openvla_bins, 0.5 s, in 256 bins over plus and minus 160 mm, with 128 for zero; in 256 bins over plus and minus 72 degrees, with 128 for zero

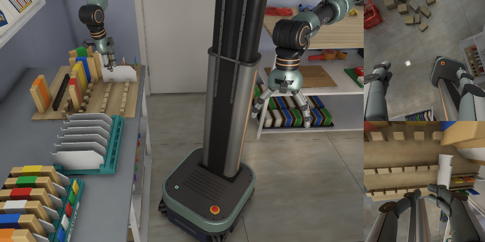R -309 -240 1229, 13 68 73, -6 -73 69, 12, tips 0 -15 146, 12 14 147, -12 14 146. L 285 -12 817, 4 89 46, -91 -16 38, 126, tips 0 75 145, 12 -74 147, -12 -74 147. Base. Camera 741, 0 -76 -65

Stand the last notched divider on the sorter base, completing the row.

134 107 171 128 128 128 24 128 128 128 128 128 128 128 128 128 128 128 128 128 128 128 255 128 128 128 128 128 128 128 128 128 128 128 128
